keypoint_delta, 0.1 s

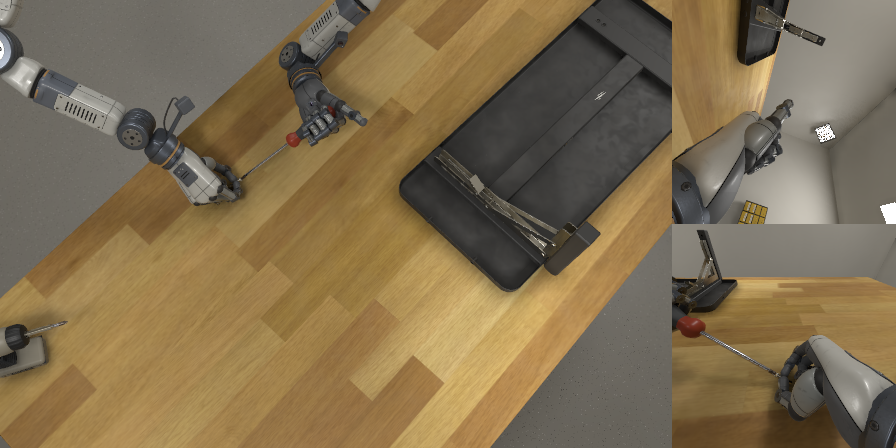R -231 1196 503, 55 81 20, 42 -6 -91, 0, tips 17 37 106, 19 52 108, 7 45 65, -10 42 57, -21 41 53. L -59 1038 549, -12 -71 -69, -62 -49 62, 0, tips 66 -95 80, 22 -36 65, 5 -33 66, -12 -32 67, -28 -38 70. Camera 1205, -3 94 33, 100 3 0

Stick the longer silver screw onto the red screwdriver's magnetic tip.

R500500500498500505502499496t500503499i501496497m500500500r500499500l501499501 L499501499500500500500500500t498499500i500497494m500496494r501499495l500500498
